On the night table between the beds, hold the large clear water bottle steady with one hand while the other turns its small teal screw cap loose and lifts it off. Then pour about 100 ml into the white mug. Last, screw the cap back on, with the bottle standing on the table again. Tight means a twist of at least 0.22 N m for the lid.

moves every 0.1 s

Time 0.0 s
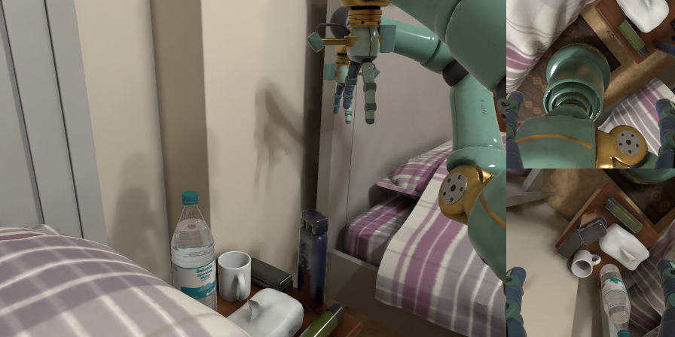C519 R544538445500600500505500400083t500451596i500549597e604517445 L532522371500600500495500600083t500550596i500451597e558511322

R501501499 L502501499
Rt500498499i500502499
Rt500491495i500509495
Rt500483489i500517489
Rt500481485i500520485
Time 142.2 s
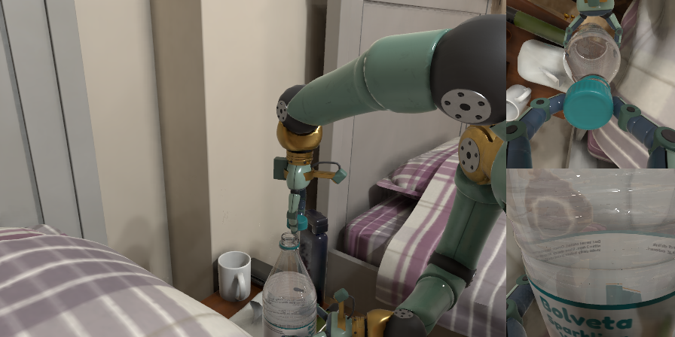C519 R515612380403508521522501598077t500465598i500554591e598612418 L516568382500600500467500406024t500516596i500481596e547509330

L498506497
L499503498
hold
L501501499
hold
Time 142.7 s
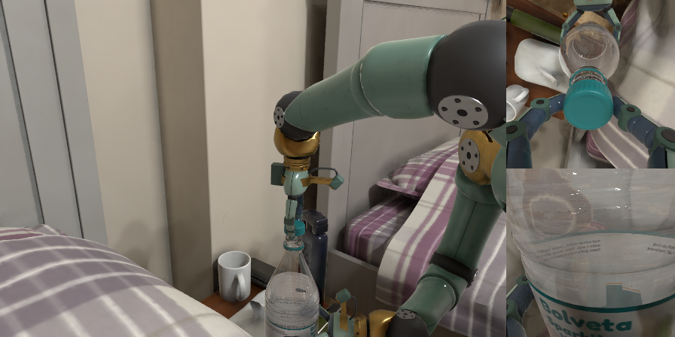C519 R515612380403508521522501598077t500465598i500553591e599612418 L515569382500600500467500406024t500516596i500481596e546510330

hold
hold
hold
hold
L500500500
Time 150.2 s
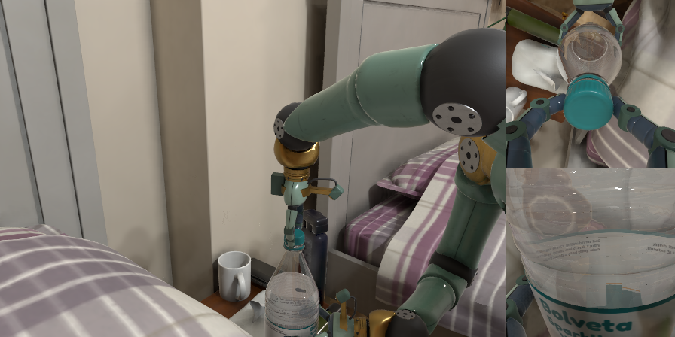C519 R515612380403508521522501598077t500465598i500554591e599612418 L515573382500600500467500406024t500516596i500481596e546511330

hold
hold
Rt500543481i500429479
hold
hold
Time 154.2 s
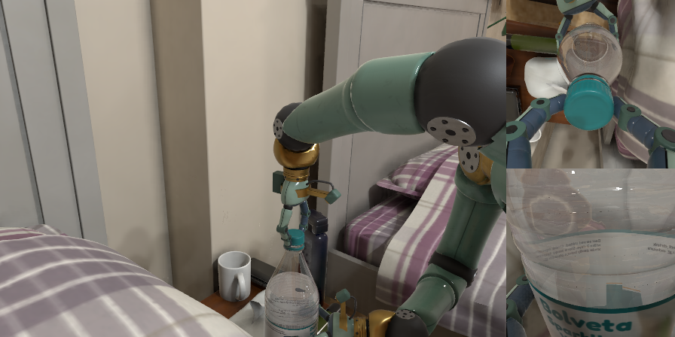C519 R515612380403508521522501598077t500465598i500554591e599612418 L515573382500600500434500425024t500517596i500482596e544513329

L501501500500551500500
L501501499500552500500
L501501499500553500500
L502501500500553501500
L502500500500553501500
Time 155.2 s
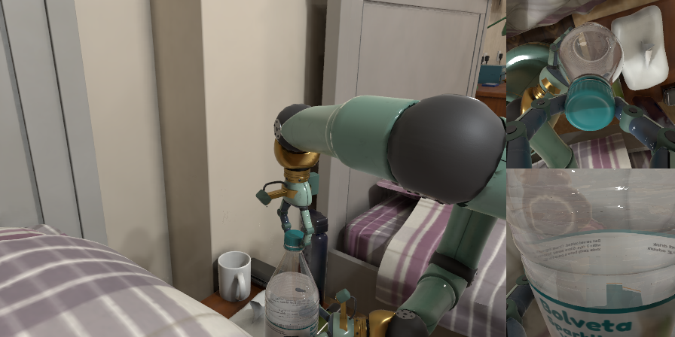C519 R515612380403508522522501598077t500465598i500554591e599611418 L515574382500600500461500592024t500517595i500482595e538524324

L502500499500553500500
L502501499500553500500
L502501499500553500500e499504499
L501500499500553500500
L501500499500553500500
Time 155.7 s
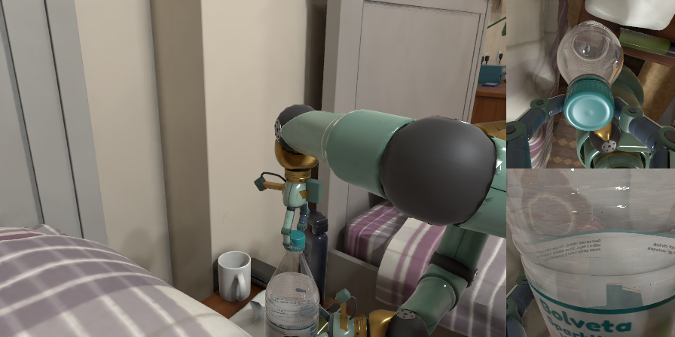C519 R515612380403508522522501598077t500465598i500553591e599612418 L515574382500600500565500576024t500517595i500482595e537529323

L501500499500553500500
L501500498500553500500
L501500498500551500500
L501500499500542500500
L501500499500531500500
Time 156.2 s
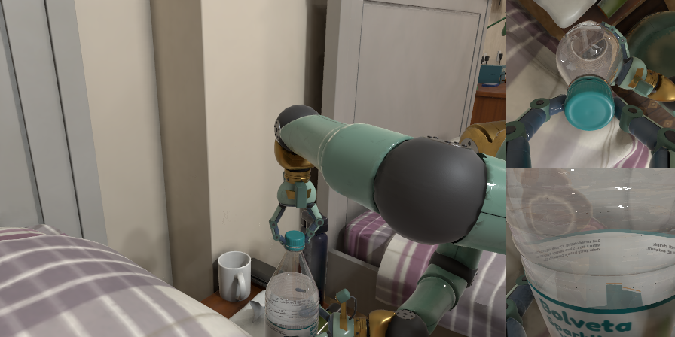C519 R515612380403508522522501598077t500465598i500553591e599612418 L515574382500600500600500502024t500517595i500482595e536531322

L501500499500521500500
L501500499501515500500e500497500
L501500499501508500500
hold
hold
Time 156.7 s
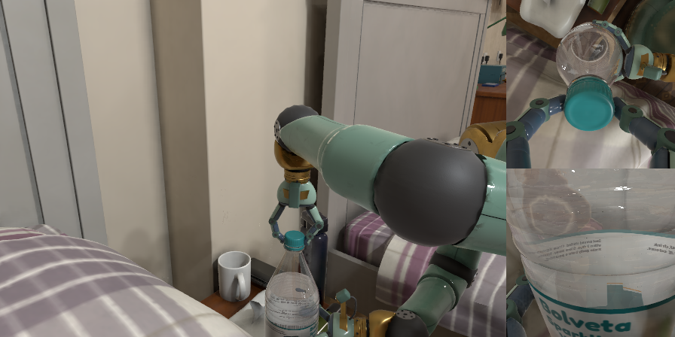C519 R515612380403508522522501598077t500465598i500553591e599612417 L515574382500600500598500479024t500517595i500482595e536532322

L501500499500505501500
L501500499500509501500
L501500499500510500500
L502500499500509500500
L502500499500506500500
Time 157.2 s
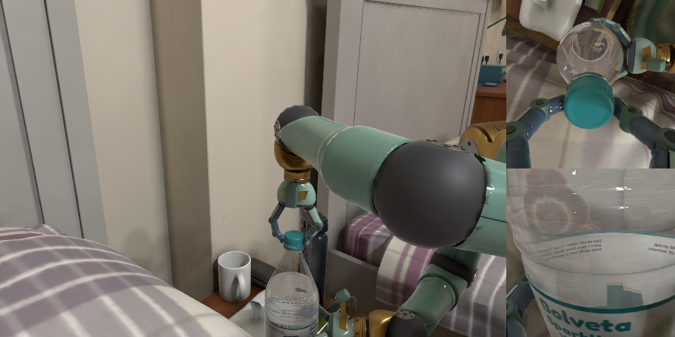C519 R515612380403508522522501598077t500465598i500554591e599612418 L515574382499600500594501467024t500517595i500482595e536532322

hold
hold
hold
hold
hold
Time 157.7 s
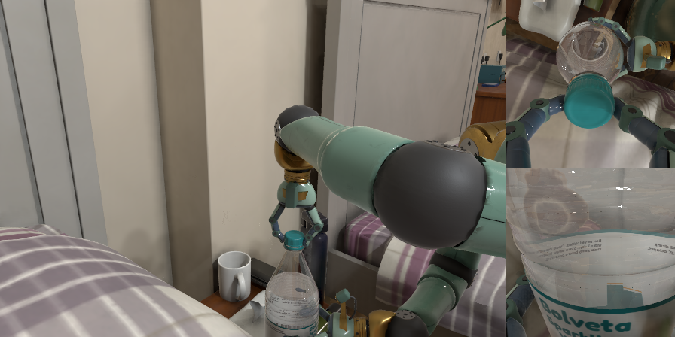C519 R515612380403508522522501597077t500465598i500554591e599612417 L515574382500600500594500465024t500516595i500482595e536532322

hold
hold
hold
hold
hold
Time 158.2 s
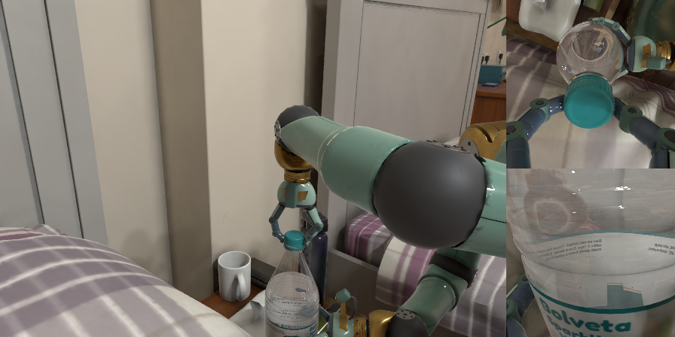C519 R515612380403508522522501597077t500465598i500554591e599612417 L515574382500600500594500465024t500516595i500482595e536532322

hold
hold
hold
hold
hold
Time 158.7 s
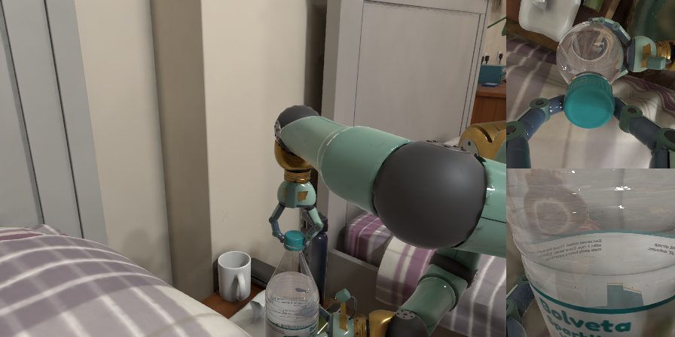C519 R515612380403508522522501597077t500465598i500554591e599612417 L515574382500600500594500465024t500516595i500482595e536532322

hold
hold
hold
hold
hold
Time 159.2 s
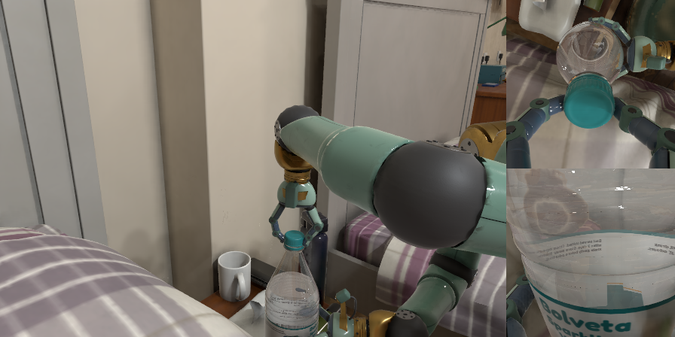C519 R515612380403508522522501597077t500465598i500554591e599612417 L515574382500600500594500465024t500516595i500482595e536532322

hold
hold
hold
hold
hold
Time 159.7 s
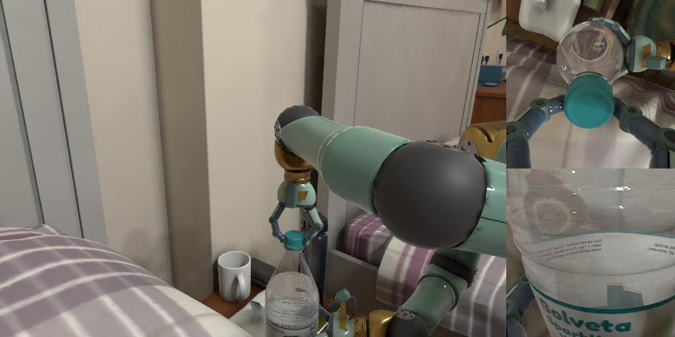C519 R515612380403508522522501597077t500465598i500554591e599612417 L515574382500600500594500465024t500516595i500482595e536532322

hold
hold
hold
hold
hold
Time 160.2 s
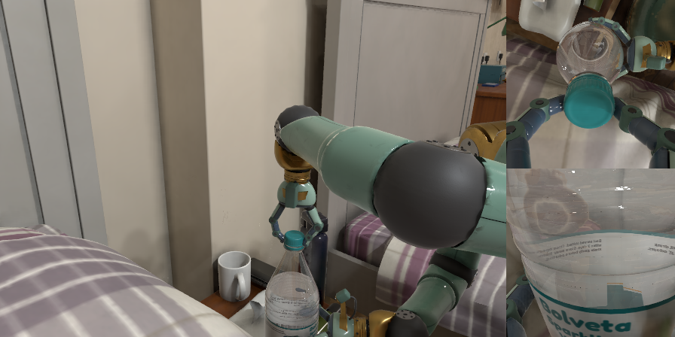C519 R515612380403508522522501597077t500465598i500554591e599612417 L515574382500600500594500465024t500516595i500482595e536532322

hold
hold
hold
hold
hold
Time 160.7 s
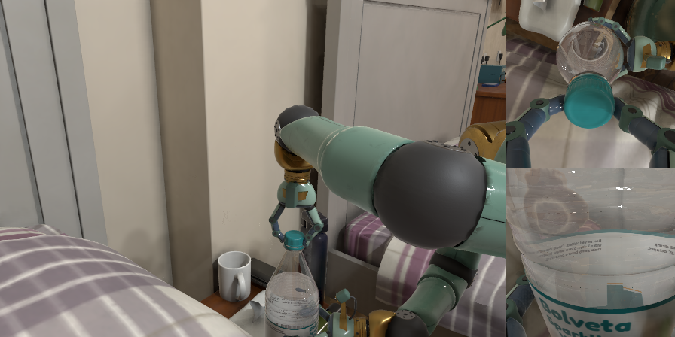C519 R515612380403508522522501597077t500465598i500554591e599612417 L515574382500600500594500465024t500516595i500482595e536532322

hold
hold
hold
hold
hold
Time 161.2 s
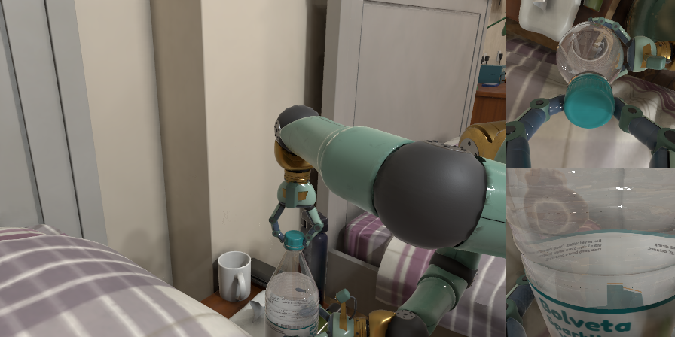C519 R515612380403508522522501597077t500465598i500554591e599612417 L515574382500600500594500465024t500516595i500482595e536532322

hold
hold
hold
hold
hold
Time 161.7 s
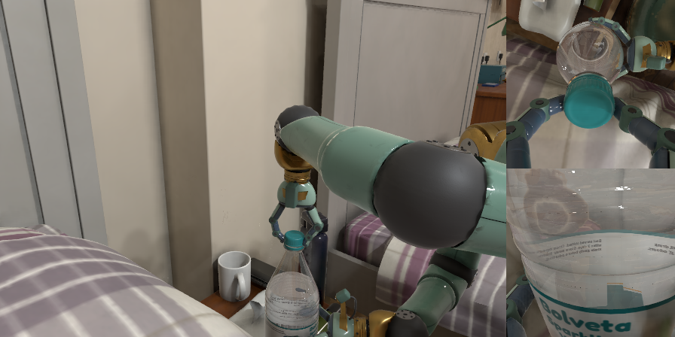C519 R515612380403508522522501597077t500465598i500554591e599612417 L515574382500600500594500465024t500516595i500482595e536532322

hold
hold
hold
hold
hold
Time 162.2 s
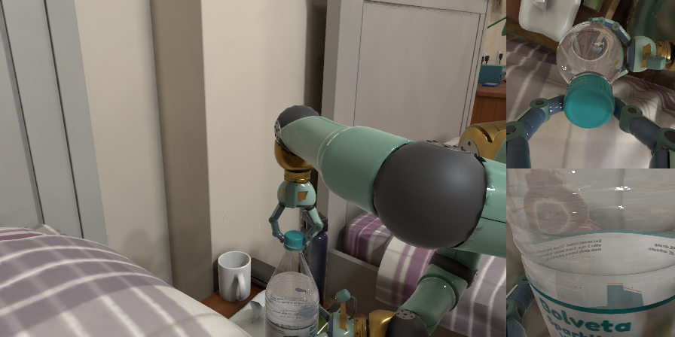C519 R515612380403508522522501597077t500465598i500554591e599612417 L515574382500600500594500465024t500516595i500482595e536532322

hold
hold
hold
hold
hold
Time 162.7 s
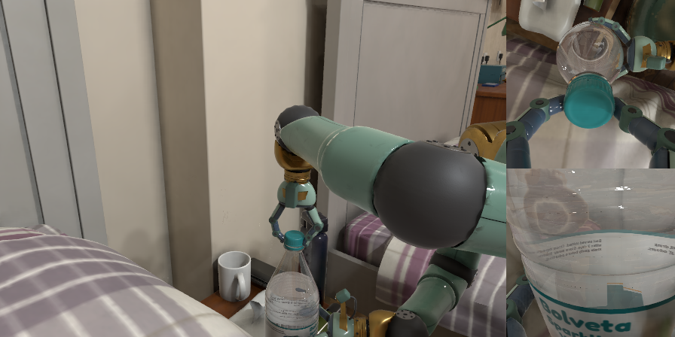C519 R515612380403508522522501597077t500465598i500554591e599612417 L515574382500600500594500465024t500516595i500482595e536532322

hold
hold
hold
hold
hold
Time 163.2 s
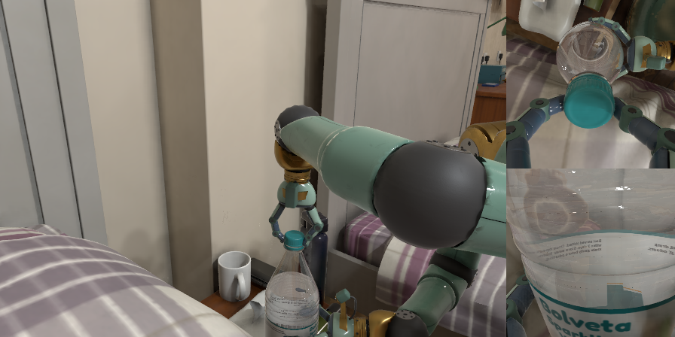C519 R515612380403508522522501597077t500465598i500554591e599612417 L515574382500600500594500465024t500516595i500482595e536532322

hold
hold
hold
hold
hold
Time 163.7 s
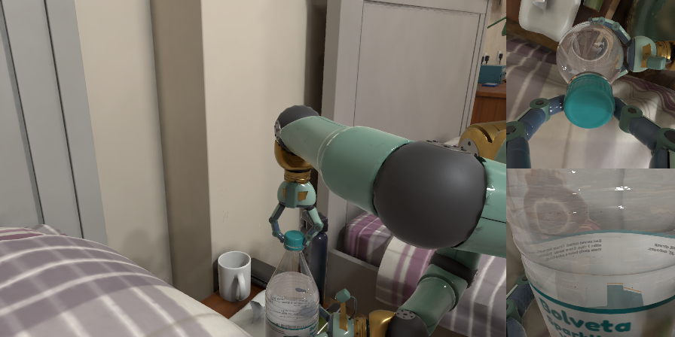C519 R515612380403508522522501597077t500465598i500554591e599612417 L515574382500600500594500465024t500516595i500482595e536532322

hold
hold
hold
hold
hold
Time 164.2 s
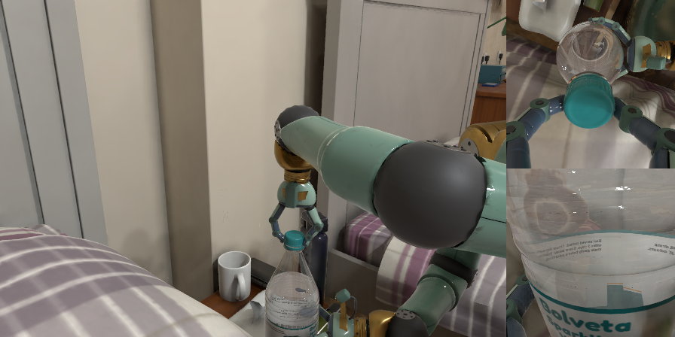C519 R515612380403508522522501597077t500465598i500554591e599612417 L515574382500600500594500465024t500516595i500482595e536532322

hold
hold
Rt500544481i500431481
hold
hold
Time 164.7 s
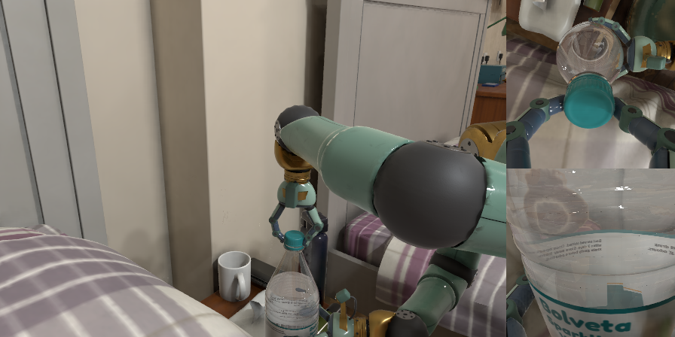C519 R515612380403508522522501597077t500465598i500554591e599612417 L515574382500600500594500465024t500516595i500482595e536532322

hold
hold
hold
hold
hold
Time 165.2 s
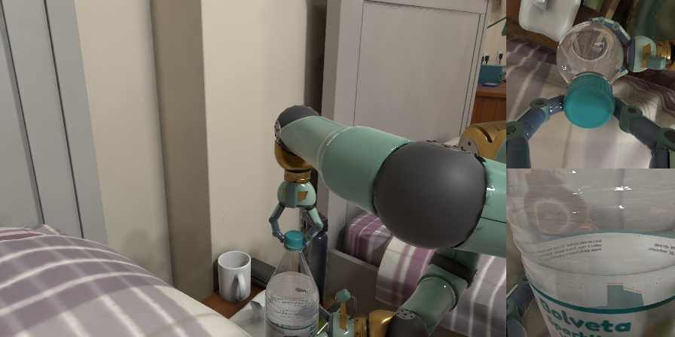C519 R515612380403508522522501597077t500465598i500554591e599612417 L515574382500600500594500465024t500516595i500482595e536532322

hold
Lt500470482i500541466
Lt500487496i500523491
Lt500501500i500499500
Lt500503500i500497500
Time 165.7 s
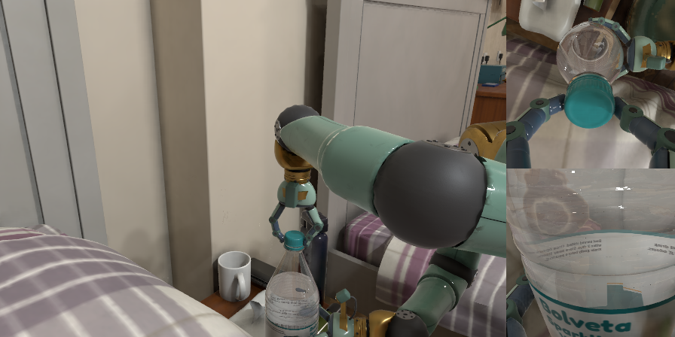C519 R515612380403508522522501597077t500465598i500554591e599612417 L515574382500600500594500465027t500518595i500480596e536532322

Lt500504500i500496500
Lt500512500i500490500
Lt500511501i500490501
Li500493501
hold
